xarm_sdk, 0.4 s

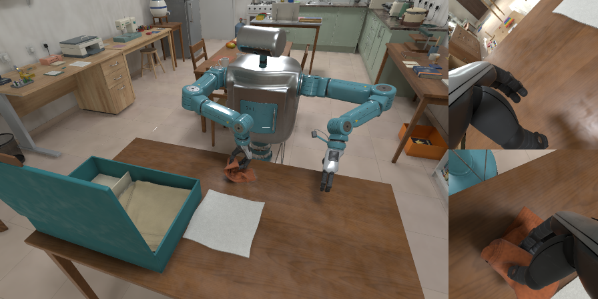R 491 -35 871, 19 -58 -79, -25 75 -61, 12, tips 15 32 124, 21 59 125, 4 60 125. L 529 347 903, 0 0 -100, -100 0 0, 64, tips 15 -7 124, 21 -86 125, 4 -86 126. Base. Camera 1305 206 1592, -75 -26 -60, -31 95 -2
right.set_servo_cartesian([491.4, -34.6, 870.5, -142.6, -0.1, -161.5])
right.set_gripper_position(105)
right.move_thumb(15.2, 32.3, 124.0)
right.move_index(20.6, 58.8, 124.7)
right.move_middle(4.2, 59.5, 124.8)
left.set_servo_cartesian([528.7, 347.4, 902.5, 180.0, 0.1, -90.1])
left.set_gripper_position(569)
left.move_thumb(14.9, -7.0, 124.5)
left.move_index(21.4, -86.4, 125.4)
left.move_middle(4.2, -86.2, 125.5)
base.move(0.0, 0.0, 0.0)

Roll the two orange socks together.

right.set_servo_cartesian([489.2, -29.5, 860.7, -129.7, -0.1, -161.1])
right.set_gripper_position(0)
right.move_thumb(16.3, 47.3, 119.0)
right.move_index(20.5, 51.0, 121.9)
right.move_middle(4.4, 55.0, 123.1)
left.set_servo_cartesian([528.7, 347.4, 902.4, 180.0, 0.1, -90.1])
left.set_gripper_position(570)
left.move_thumb(15.0, -6.8, 124.4)
left.move_index(21.3, -86.1, 125.4)
left.move_middle(4.3, -86.4, 125.5)
